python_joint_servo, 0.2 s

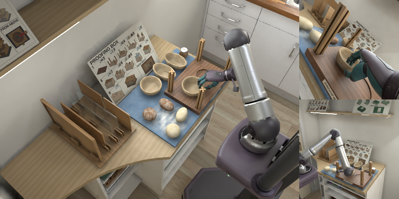R joints 29 59 -30 108 -82 -82 20, 440 -202 76, 33 21 -92, 76 52 39, 20, tips 15 29 124, 24 65 125, 6 64 125, -10 40 63, -22 39 58. Torso joints 812. Base. Camera 37 675 1283, 39 -42 -82, -74 -67 -1
arm.servo_j([0.504, 1.031, -0.517, 1.889, -1.427, -1.433, 0.352])
arm.gripper.move(0.020)
arm.move_thumb(0.015, 0.029, 0.124)
arm.move_index(0.024, 0.065, 0.125)
arm.move_middle(0.006, 0.064, 0.125)
arm.move_ring(-0.010, 0.040, 0.063)
arm.move_little(-0.022, 0.039, 0.058)
torso.move(0.812)
base.move(0.000, 0.000, 0.000)

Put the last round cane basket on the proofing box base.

arm.servo_j([0.503, 1.031, -0.517, 1.890, -1.427, -1.433, 0.351])
arm.move_thumb(0.015, 0.030, 0.124)
arm.move_index(0.024, 0.064, 0.126)
arm.move_ring(-0.010, 0.040, 0.065)
arm.move_little(-0.021, 0.039, 0.060)
